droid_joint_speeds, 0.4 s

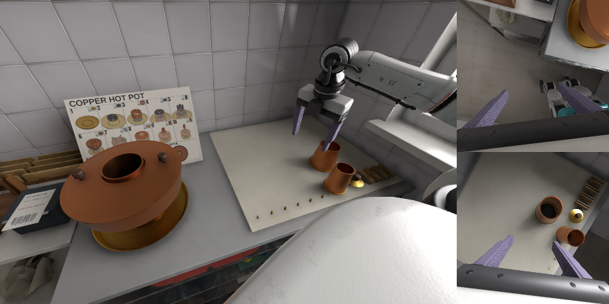R joints 90 98 -77 106 -96 100 -83, 331 -569 1026, 5 -16 -99, -100 0 -5, 100. L joints -12 125 34 121 -52 87 -135, 331 290 1129, 0 0 -100, 0 -100 0, 128. Torso joints 388. Base. Head -40 40. Camera 135 -54 1367, 59 -49 -64, -64 -77 0

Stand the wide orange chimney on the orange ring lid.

[-0.13, 0.33, -0.06, -0.27, -0.17, -0.37, -1.22, 0.22, 0.00, 0.00, 0.00, 0.00, 0.00, 0.00, 0.00, 0.00, 0.000, 0.000, 0.000, 0.000, 0.00, 0.00]
